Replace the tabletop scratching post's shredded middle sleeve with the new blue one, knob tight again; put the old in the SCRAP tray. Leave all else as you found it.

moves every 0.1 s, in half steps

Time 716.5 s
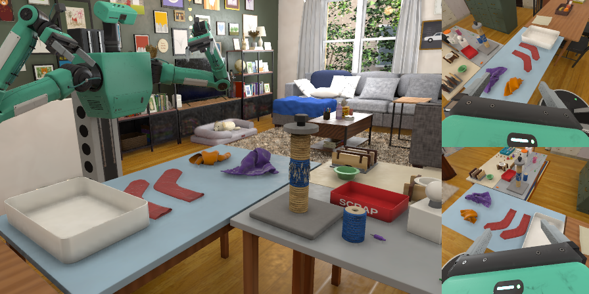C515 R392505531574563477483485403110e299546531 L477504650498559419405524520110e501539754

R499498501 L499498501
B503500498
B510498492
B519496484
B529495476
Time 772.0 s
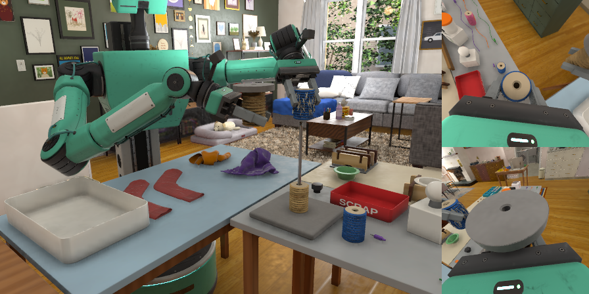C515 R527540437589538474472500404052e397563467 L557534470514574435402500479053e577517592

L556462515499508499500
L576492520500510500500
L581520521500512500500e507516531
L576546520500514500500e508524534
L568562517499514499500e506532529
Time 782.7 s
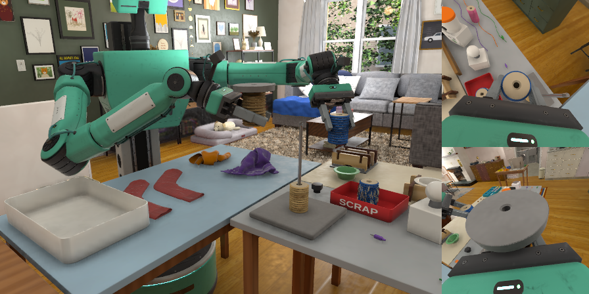C515 R527540438589538474472500404052e397563467 L580551474510574434401501486052e579523603

L429452549501494501500
L412462545500494500500
L403470542500492500500e501482511
L407472538500492500500
L422476530
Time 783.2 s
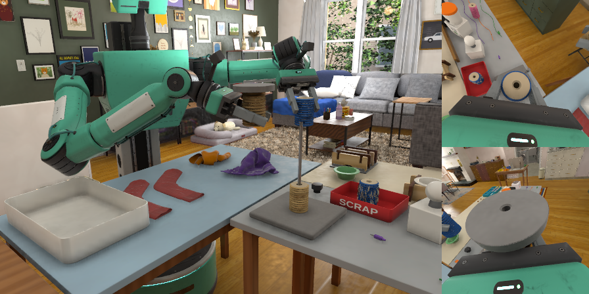C515 R527540438589538474472500404052e397563467 L558542486514574435402500479052e580518609

L445484520500498500500
L468490512
L485494505500498500500
L492494503
hold
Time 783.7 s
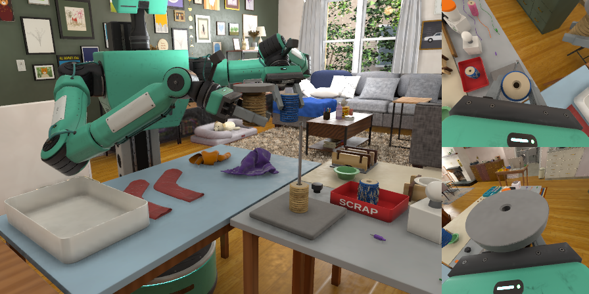C515 R527540437589538474472500404052e397563468 L551540489515574435403500477052e580517609

hold
L497496500
hold
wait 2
L498486493
L502474480
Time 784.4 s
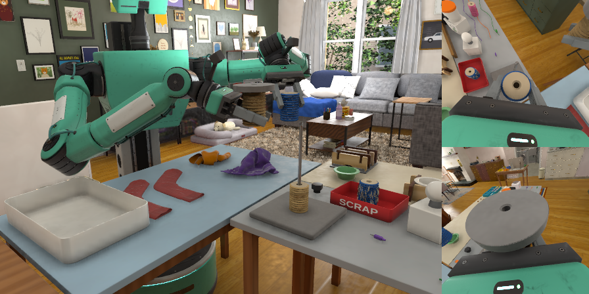C515 R527540438589538474472500404052e397563467 L551539488515574435403500478052e580517608

L506464463
L510460447
L512468438
L511482440
L509496454e491494459
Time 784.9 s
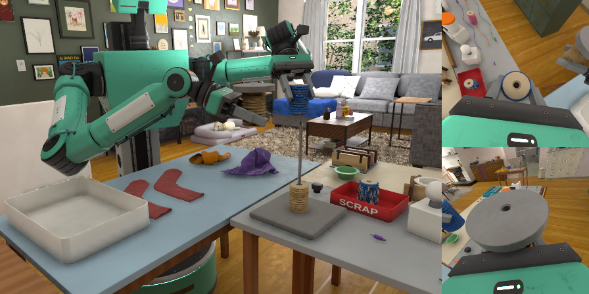C515 R527540437589538474472500404052e397563467 L554532473515575435403500478052e577514595

L505508470
L501516484
L498522496
L499532501
L497540503
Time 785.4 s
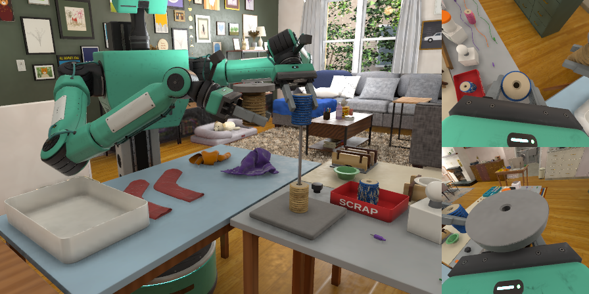C515 R527540438589538474472500404052e397563468 L555540470515574435403500478052e577516592

L497554503
L497568503
L497578503
L496580502e500530500
L496582502
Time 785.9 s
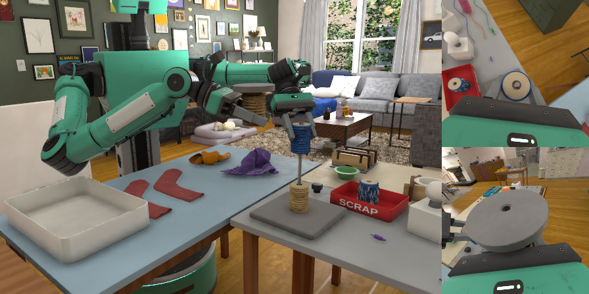C515 R527540438589538474472500404052e397563467 L555560469515574435403500477052e577524593

L496582502
L497576503
L497568503
L497552503
L496536502
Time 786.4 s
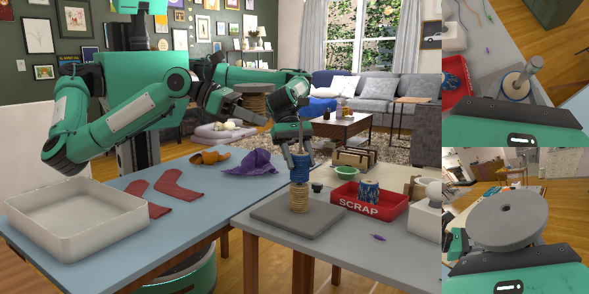C515 R527540437589538474472500404052e397563467 L555579470515574435403500477052e577533594

L496520502
L496508502
L497500503
hold
hold
L499500501500500500527
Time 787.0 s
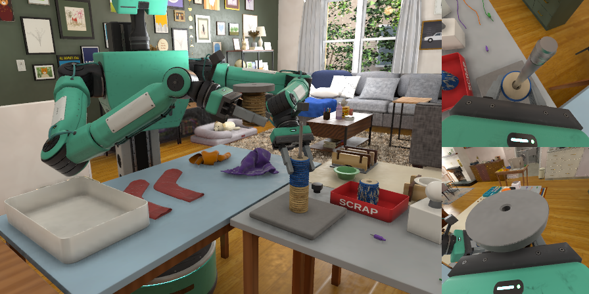C515 R527540437589538474472500404052e397563467 L555582470515574435403500478052e577535594

hold
hold
hold
R500496506 L495496509
R508496512500498500500 L493492520e502494510
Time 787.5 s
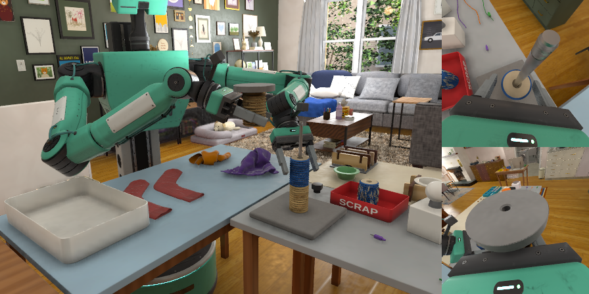C515 R528540438589538475472500404052e398563467 L555582471515574435403500478079e577535594

R521496527500496500500 L490488539501496501500e506488524
R535498542500492500500 L486486557504492501500
R547500553500490500500 L486486570509484502500
R554498559499488499500 L489484573512476505500
R556498561499488499500 L497492567513470506500
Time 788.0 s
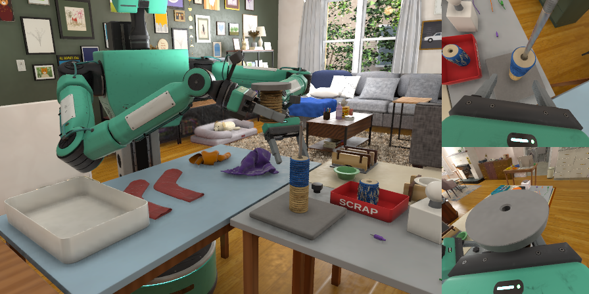C515 R540541450591537482481500402052e406562470 L552579487522579442407499464079e579532603

R556498563500488500500 L509502559516466506500
R556498563500488500500 L523514553516466506500
R556498563500488500500 L534524549515466508500e502496510
R553498561501488499500 L541530547513464509500
R550496555501488499500 L541530547515464510500
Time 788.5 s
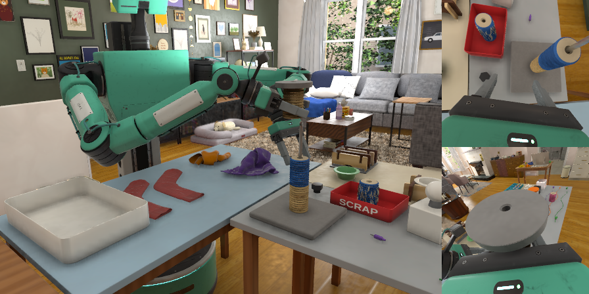C515 R556542467592538493492500400052e420560476 L561585501531587462423499436079e579532607

R538496545500492500500 L539530546513466512500
R523496531500494500500 L541530544512466511500
R511498518 L538530545511466512500
L535528542509466511500
L530524535508472509500
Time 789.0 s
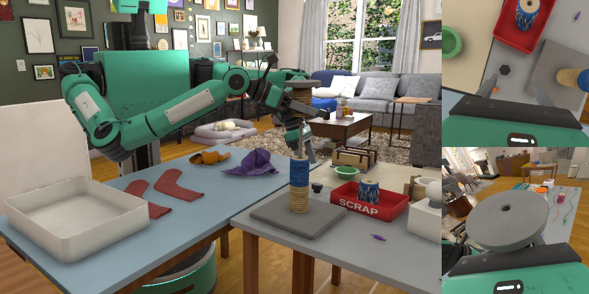C515 R562542472593538496496500400052e426558479 L572594512530594481447499415079e580534612

L521518527506480508500
L512508516504488504500
L505502507501494501500
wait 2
L499496501
hold
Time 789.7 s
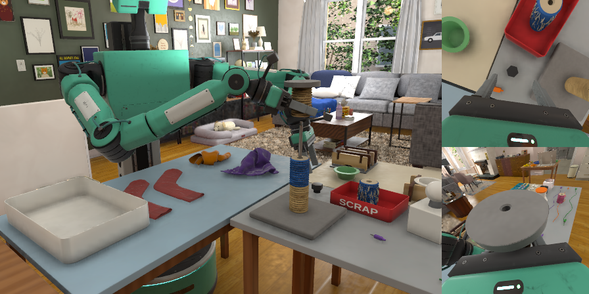C515 R562542472593538496496500400052e426558479 L575596515528595486455500411079e580534614

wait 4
L499498499
hold
hold
hold
R497498500 L499500501500496503476
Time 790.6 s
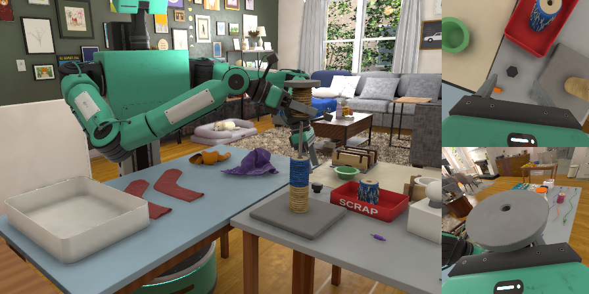C515 R562542472593538496496500400052e426558479 L575596515528595486455500411075e580534614

R497504500 L500504503503492505500
R497510503 L503510503505484510500
R496516502 L504516501506478514500
R496524502 L506518502507474517500
R497530500 L507520504505472518500e498506482
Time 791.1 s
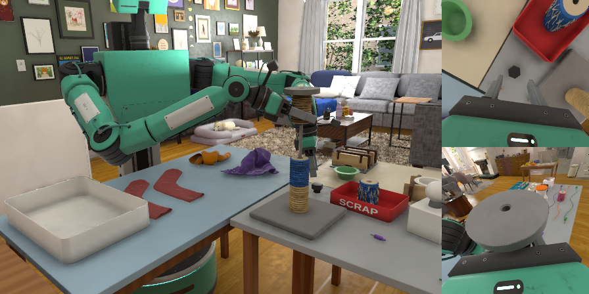C515 R562547472593537496496500400052e425561480 L577601515517598495472500404055e579536611

R499538501 L509520502504472520500e498506485
R497548503 L507520501503472521500e498508485
R496554502 L504522501502474518500e497516489
R497552500 L504524501502480513500e497516489
R497544500 L501526501500488508500
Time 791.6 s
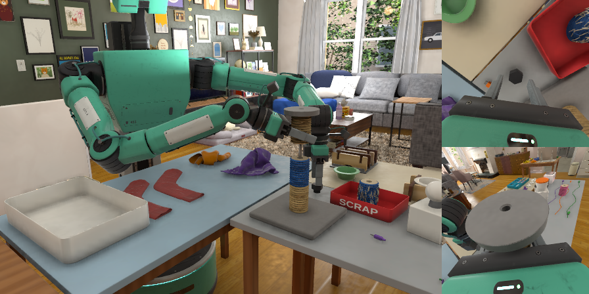C515 R562561472593538496496500400052e423567482 L579608516501600500494500400055e579538608

R496538502 L501528501499494504500
R496528502 L499528501
R497526503 L499526501500498500500
R497520503 L497516500
R497516500 L497508500
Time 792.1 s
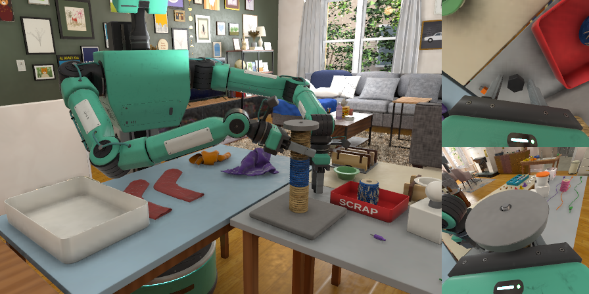C515 R562570472593538496496500400052e421572484 L579615516500600500497500400055e578541608

R497510500
R496506502 L499500501
hold
R497498500
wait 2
R497500500500500500527 L497498500500500500460
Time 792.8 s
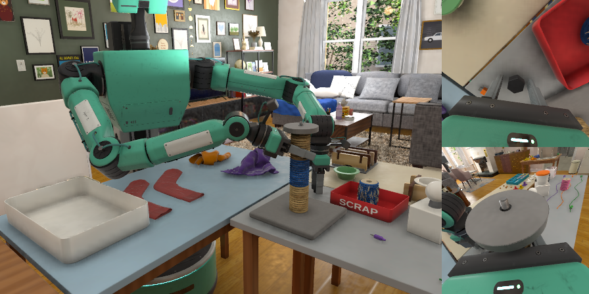C515 R562571472593538496496500400052e421573484 L579615516500600500497500400055e578542608

L497498500500500500460
L497496500500500500460
L499496501501500499468
hold
hold
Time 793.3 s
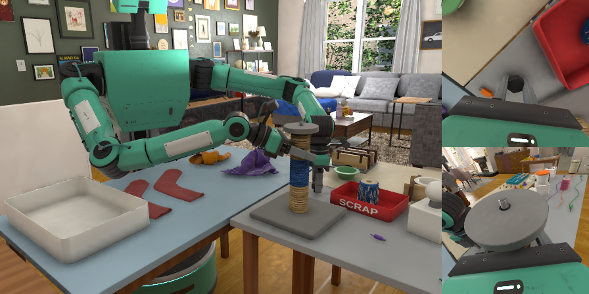C515 R562572472592538496496500400079e421573484 L579615516500600500497500400030e578542607

hold
R497496503
R490496502 L497490500
R479496503 L499478499
R459494501 L499456499500498500500
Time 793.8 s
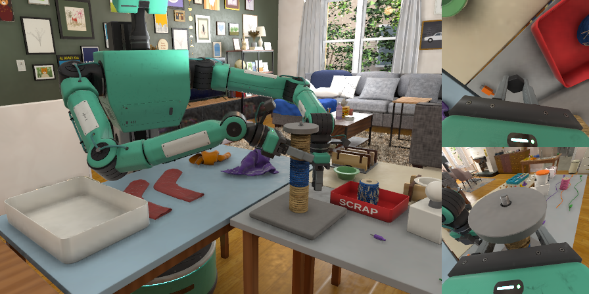C515 R559572473593538496496500400079e419573484 L579613516500600500497500400030e578541607

R438490501 L497432500500494500500
R422480503 L497410500500490500500
R415470505 L499400501500486500500
R417460503 L499394501500484500500
R426454501 L497396500500482500500
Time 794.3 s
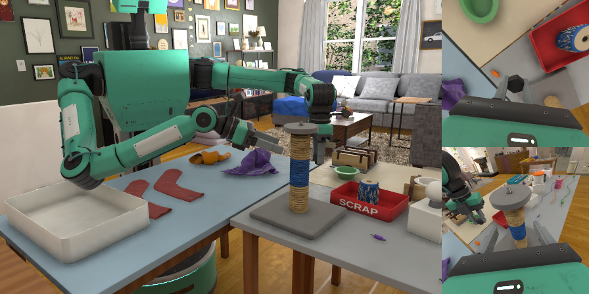C515 R539564473593538496496500400079e403578478 L579588516500600500509500400030e579534609

R442460502 L499396499500482500500e502464491
R460470502 L497396500500482500500e502462489
R477482501 L496396499500482500500e502460483
R490492502 L494400492501480499500e499466477
L486406480501480499500
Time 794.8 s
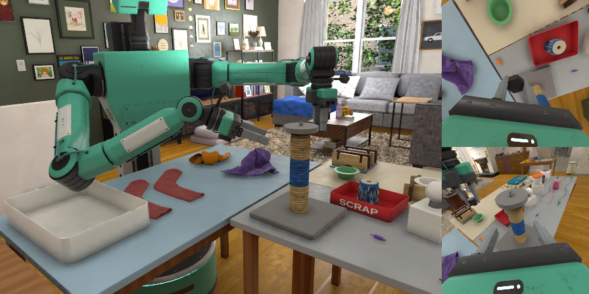C515 R531559474593538496496500400079e396578475 L578560514500600500527500404030e580524607

L474418463500482500500
L464430447500482500500
L458436433500482500500e483458423
L452444425500482500500e477446421
L452448425499480499500e471438421
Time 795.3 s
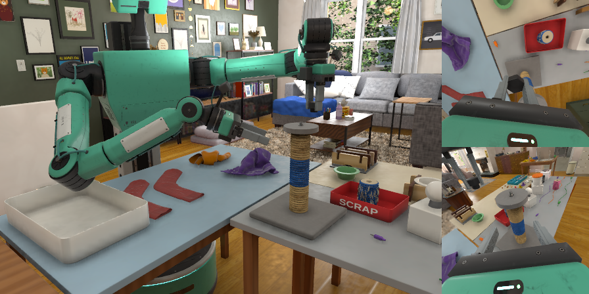C515 R531559473593538496496500400079e396577476 L568543498500600500543500410030e576513590

L450458424499480499500e467452420
L449470419499482499500
L450486421500484500500
L452498425500484500500
L461500441499486499500
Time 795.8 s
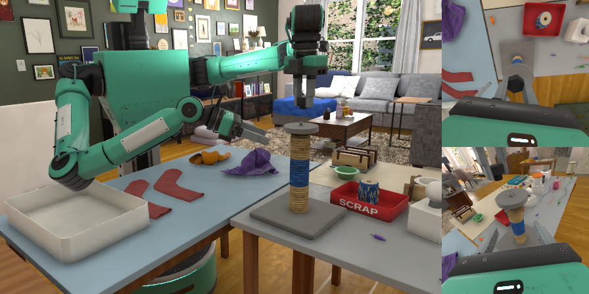C515 R531559473593538496496500400079e396577476 L555538477500600501557501418030e566505569

L474500463499492499500
L488498484
L494498492500498500500
L495498493
hold
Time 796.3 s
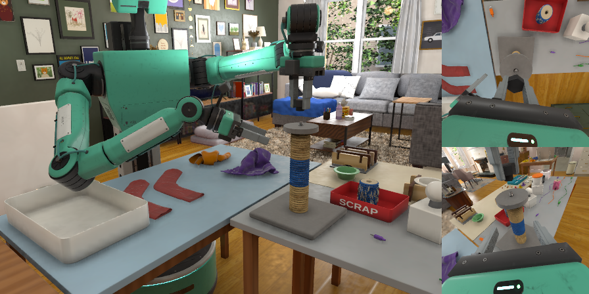C515 R531559474593538496496500400079e396577476 L553539472500600500560500420030e562505563

hold
hold
hold
L497498500
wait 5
L497498503
